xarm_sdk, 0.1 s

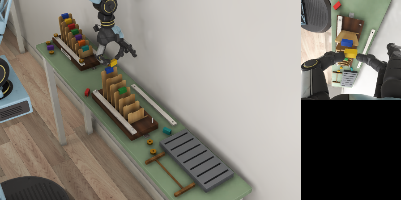R 594 6 234, 2 -10 -100, 98 20 0, 29, tips 0 -28 159, 30 105 171, 0 24 160, -30 105 171. Base. Camera -60 -1420 1284, 40 66 -63, 86 -51 0
arm.set_servo_cartesian([594.3, 5.8, 233.9, 179.9, 5.7, 101.7])
arm.set_gripper_position(161)
arm.move_thumb(0.0, -28.0, 158.6)
arm.move_index(30.3, 104.8, 171.3)
arm.move_middle(0.0, 24.2, 160.0)
arm.move_ring(-30.3, 104.7, 171.2)
base.move(0.0, 0.0, 0.0)

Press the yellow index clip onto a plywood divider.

arm.set_servo_cartesian([585.0, -23.5, 214.7, 179.8, 5.6, 95.4])
arm.set_gripper_position(80)
arm.move_thumb(0.0, -12.5, 149.7)
arm.move_index(30.3, 103.0, 172.2)
arm.move_middle(0.0, 1.1, 148.6)
arm.move_ring(-30.3, 103.1, 172.3)
